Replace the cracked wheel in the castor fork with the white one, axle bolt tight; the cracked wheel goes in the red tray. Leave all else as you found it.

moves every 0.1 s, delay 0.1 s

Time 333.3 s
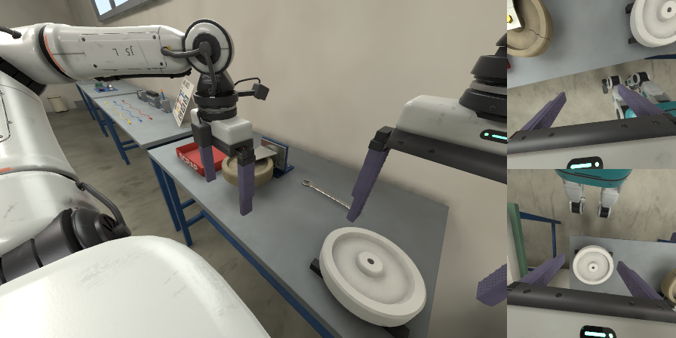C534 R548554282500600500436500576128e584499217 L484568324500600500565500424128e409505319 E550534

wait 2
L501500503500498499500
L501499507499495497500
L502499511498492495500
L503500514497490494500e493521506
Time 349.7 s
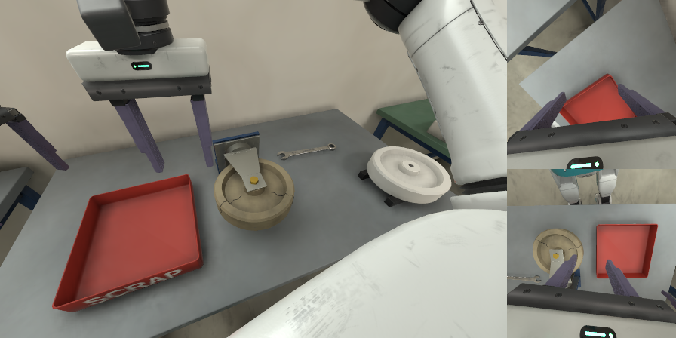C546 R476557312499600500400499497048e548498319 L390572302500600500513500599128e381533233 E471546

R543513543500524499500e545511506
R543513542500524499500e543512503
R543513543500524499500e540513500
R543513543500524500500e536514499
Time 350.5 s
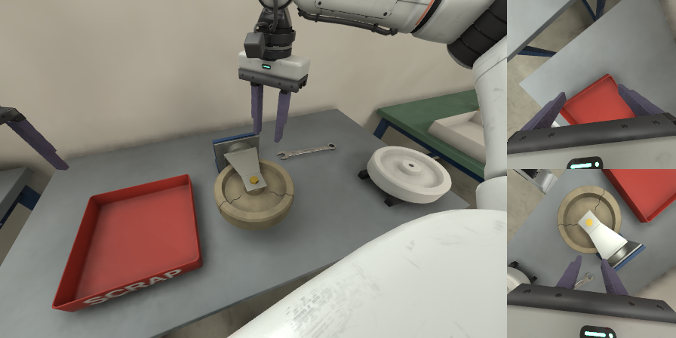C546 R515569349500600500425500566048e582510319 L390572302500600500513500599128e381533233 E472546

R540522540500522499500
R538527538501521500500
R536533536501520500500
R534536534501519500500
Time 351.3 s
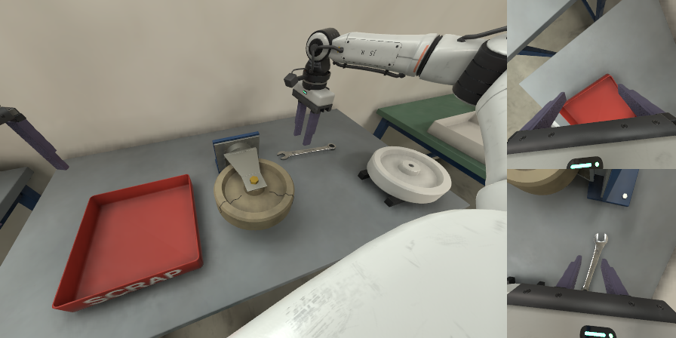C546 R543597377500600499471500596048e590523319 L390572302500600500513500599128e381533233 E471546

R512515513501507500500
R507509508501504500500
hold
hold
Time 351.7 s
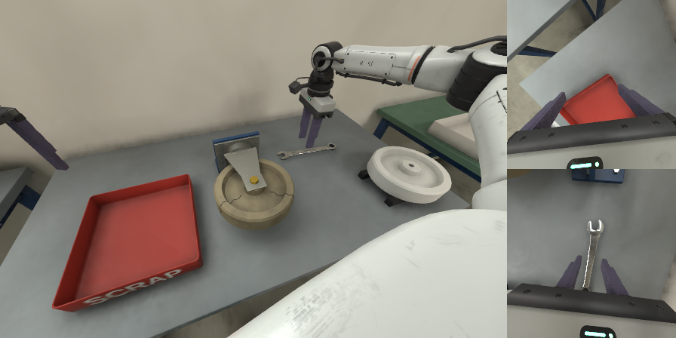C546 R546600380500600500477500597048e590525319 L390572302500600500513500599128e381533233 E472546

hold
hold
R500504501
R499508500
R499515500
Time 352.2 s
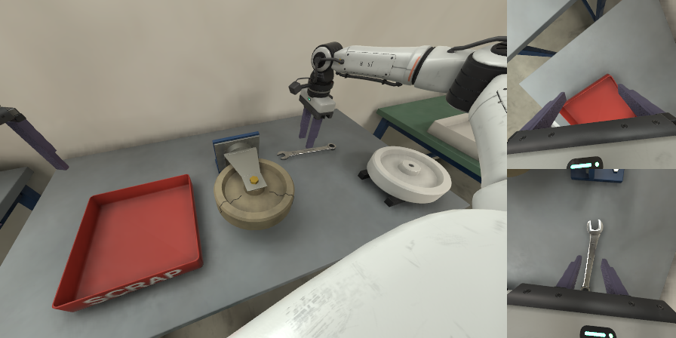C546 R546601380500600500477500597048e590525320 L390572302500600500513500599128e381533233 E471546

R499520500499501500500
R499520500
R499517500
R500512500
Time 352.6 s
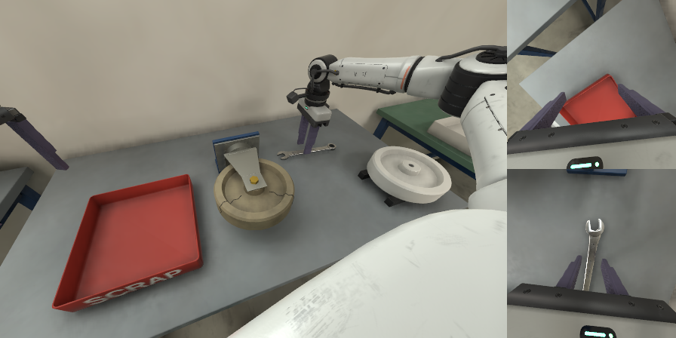C546 R546610380500600499477501597048e589528321 L390572302500600500513500599128e381533233 E471546

R501507500
R500503500
hold
hold
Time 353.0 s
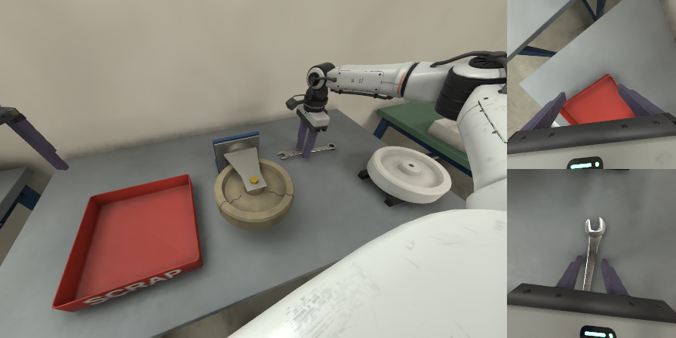C546 R546612380500600499477500597048e588529321 L390572302500600500513500599128e381533233 E471546

R500500500500500500460
R500500500500500500460
R500500500500500500460
hold
R500500500500500500464
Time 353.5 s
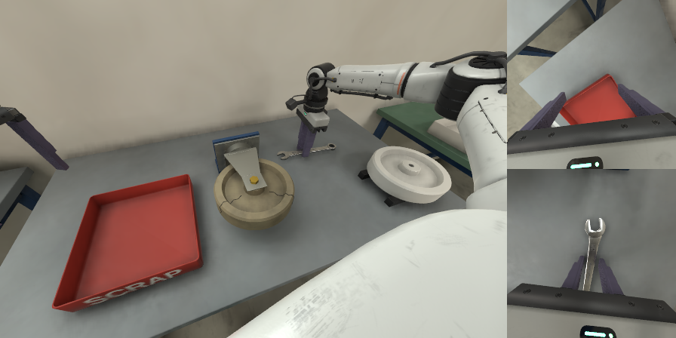C546 R546612380500600500477500597020e589529321 L390572302500600500513500599128e381533233 E471546

hold
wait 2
R500497500
R500493498
R498485493501502500500
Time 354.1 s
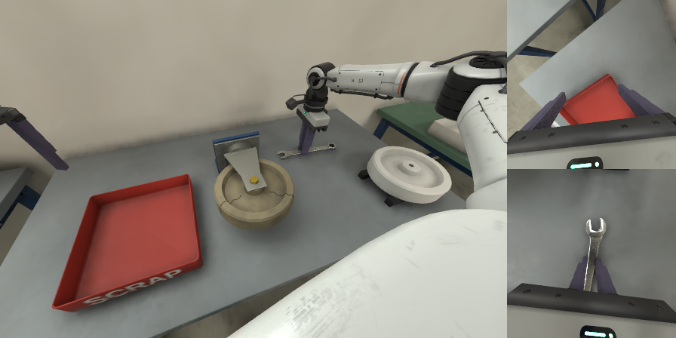C546 R546610379500600500478500598020e589529320 L390572302500600500513500599128e381533233 E471546

R496479487501504500500
R494472480500505500500
R492467473499507500500e513486490
R490465465499510500500
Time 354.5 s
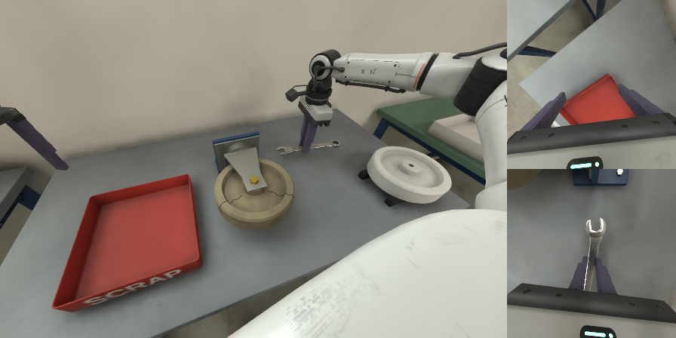C546 R543599371500600501485499599020e595524317 L390572302500600500513500599128e381533233 E471546

R489464459499511500500
R488465456499512500500
R486467454499512500500
R486471451499513500500
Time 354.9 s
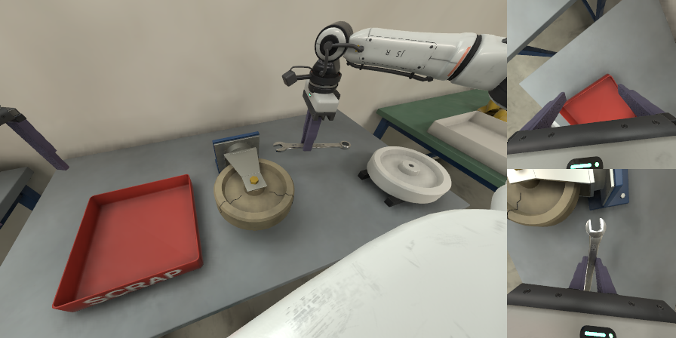C546 R538584353500600501503499600020e601521311 L390572302500600500513500599128e381533233 E471546

R486474449499514500500
R485480448498514500500
R485486447498514500500e500490497
R486493450499513500500e498490498
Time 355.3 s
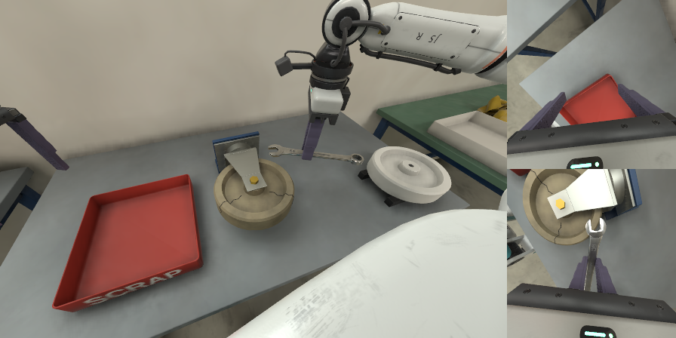C546 R531575330500600501525499597020e603518309 L390572302500600500513500599128e381533233 E471546

R487499454499512500500e497492500
R489504462498510500500e495494502
R491506471499508500500e495494502
R494507481499505500500
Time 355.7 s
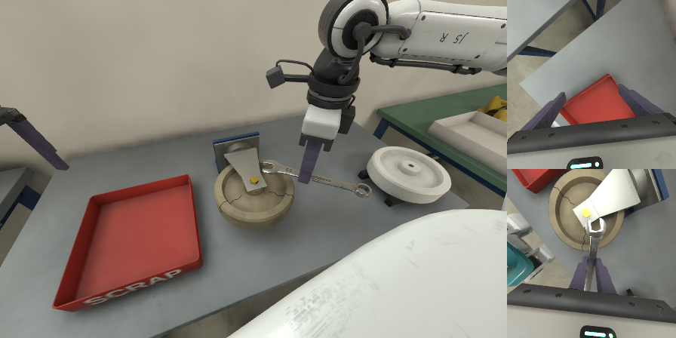C546 R526577313500600501540499591020e601515309 L390572302500600500513500599128e381533233 E471546

R497506489499502500500
hold
R499501499
hold
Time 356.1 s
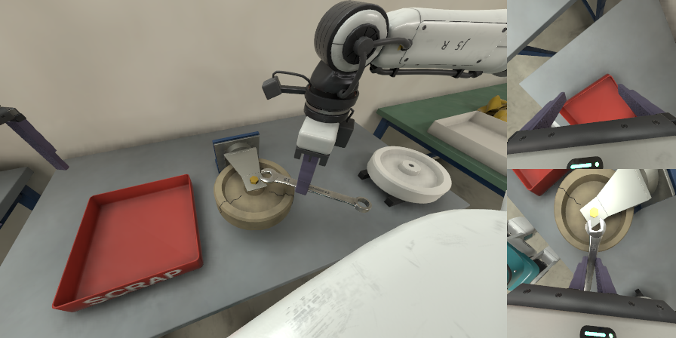C546 R526578311500600500541500591020e601515310 L390572302500600500513500599128e381533233 E471546

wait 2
R500501501
R499504501
R497508501
R496509501
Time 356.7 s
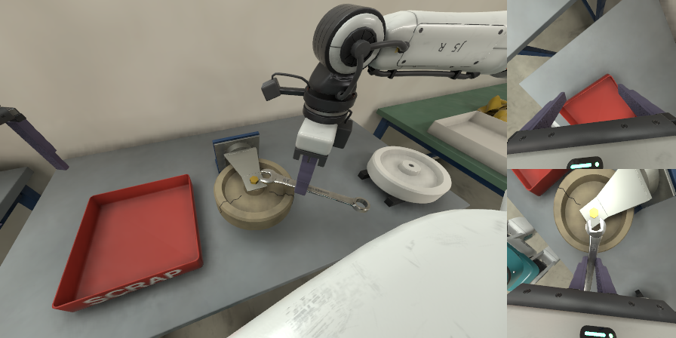C546 R525579311500600500541500591020e600515310 L390572302500600500513500599128e381533233 E471546

R495508501
R494505501
R492502501
R490500502500501501500
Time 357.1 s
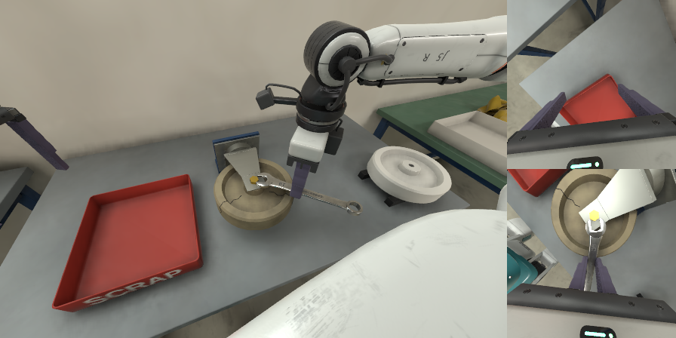C546 R523583311500600500541500591020e597515312 L390572302500600500513500599128e381533233 E471546

R491500502
R490499502
R490499503501499501500
R491498504501498501500
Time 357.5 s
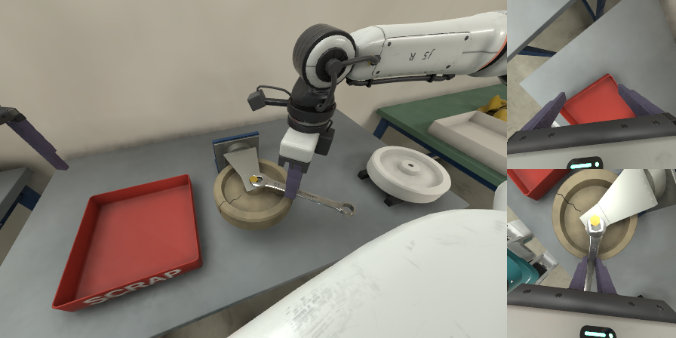C546 R520583312501600499542500591020e593513314 L390572302500600500513500599128e380533233 E471546

R493498506501495502500
R494499508501492503500
R495499512501488503500
R496498514501485503500
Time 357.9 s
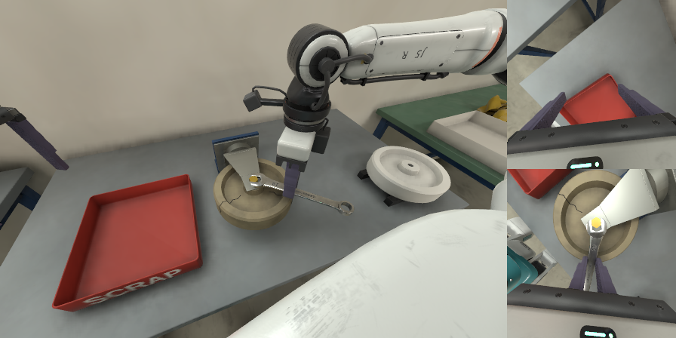C546 R520583313502600498534501594020e594514315 L390572302500600500513500599128e380533234 E472546

R495498516502483503500
R495498517502481502500
R494498518502479503500e499501500
R492498518502478503500
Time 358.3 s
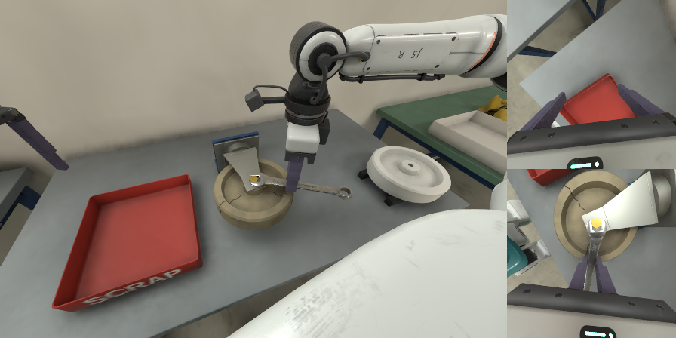C546 R521583318502600499512501599020e594515315 L390572302500600500513500599128e380533233 E471546

R491498517501479503500
R490498514501481503500
R495499511501486502500
R497499507501492502500
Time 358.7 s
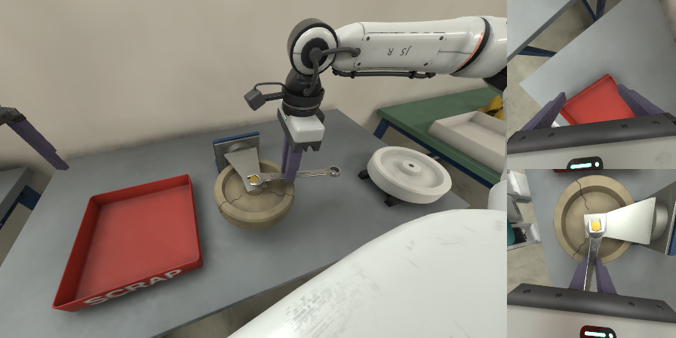C546 R520583324501600499482501598020e593516315 L390572302500600500513500599128e381533233 E472546

R497499503501496501500
hold
hold
R500499501
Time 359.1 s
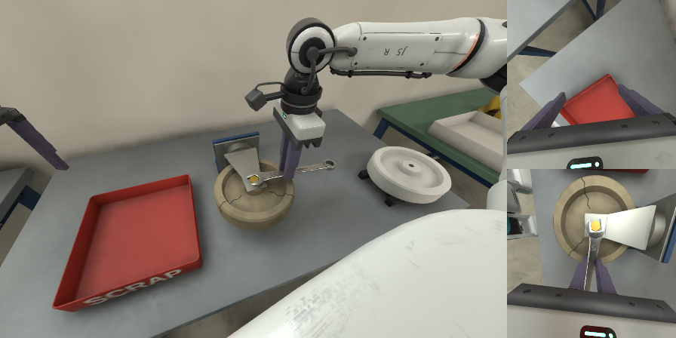C546 R519583326500600500477500597020e593516315 L390572302500600500513500599128e380533233 E471546

R502499502
R505499503
R508499504500502500500
R510497505
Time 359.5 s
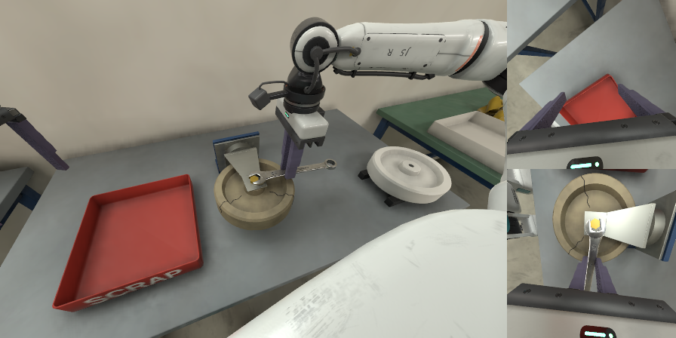C546 R522583327500600500477500597020e595517314 L390572302500600500513500599128e381533233 E471546

R512494506
R511489506
R510485505500501500500e506496494
R507487503
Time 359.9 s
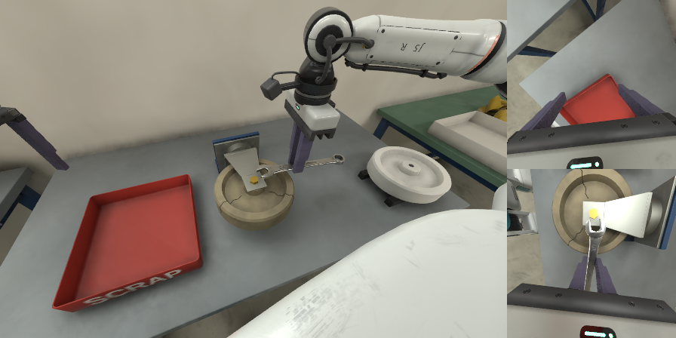C546 R526579329499600500478500598020e599517312 L390572302500600500513500599128e381533233 E471546

R505491502
hold
hold
hold
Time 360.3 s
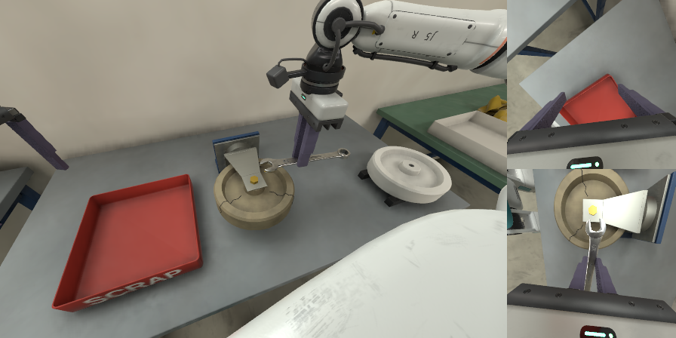C546 R527576330500600500478500598020e600517311 L390572302500600500513500599128e381533233 E471546

B502500495
R500499500 B507500481
B514500465
R501500501 L501501502 B517499457
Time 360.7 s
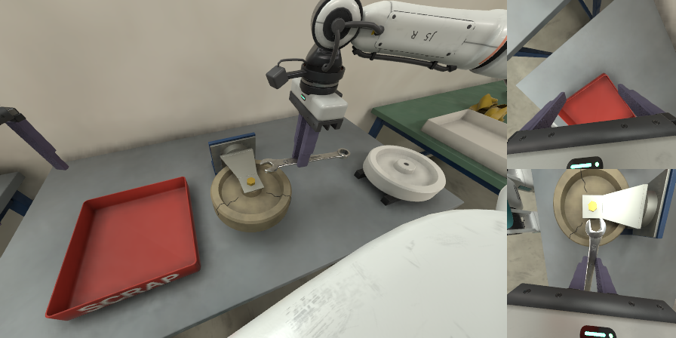C546 R527576330500600500478500598020e600517312 L390572302500600500513499599128e381533233 E472546

B516499461
B510500476
hold
R498499499 L498499497
